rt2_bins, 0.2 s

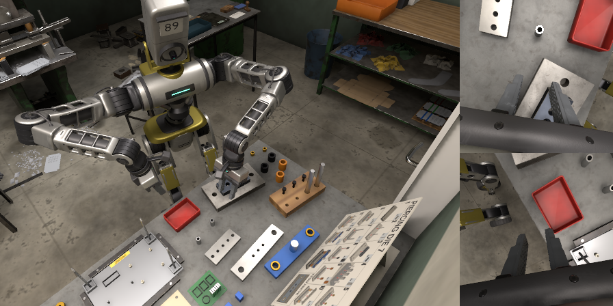R 379 -213 143, 1 26 -97, 100 -4 0, 27. L 480 -15 96, 8 -25 -97, -95 -31 0, 40. Base. Camera 1025 -283 935, -61 32 -73, 50 87 -3

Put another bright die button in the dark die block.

0 128 127 128 128 128 128 193 142 95 121 128 128 128 162 128 128 128
